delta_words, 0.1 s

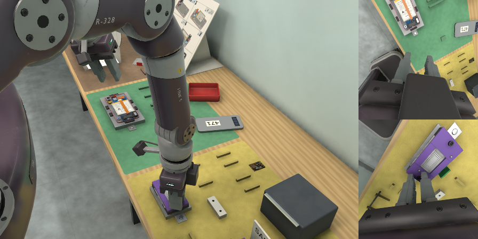R -3 630 526, 2 100 2, 25 -2 97, 15. L -183 452 797, 23 95 23, 97 -19 -19, 33. Base. Camera 674, 0 60 80, 100 0 0

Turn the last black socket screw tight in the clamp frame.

R right 0 cw 6 close 14 L right 0
